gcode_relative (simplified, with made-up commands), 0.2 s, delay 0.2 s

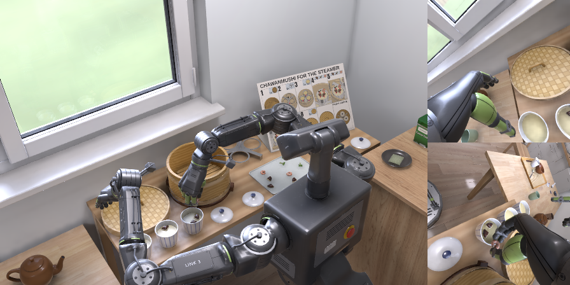R 422 146 122, 24 -14 -96, -33 92 -22, 17, tips 15 30 125, 23 62 126, 6 62 126, -10 40 65, -22 39 58. L 488 401 191, 0 0 -100, -99 -16 0, 96, tips 15 12 123, 21 -106 124, 4 -106 125, -13 -107 122, -28 -104 102. Base. Camera -579 819 1263, 64 -49 -60, -64 -77 -5

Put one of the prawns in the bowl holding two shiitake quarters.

T1 G91 G1 X1.1 Y6.1 Z-10.1 A0.1 B-0.4 C-0.6 S2.2
T2 G91 G1 X0.2 Y-0.7 Z0.2
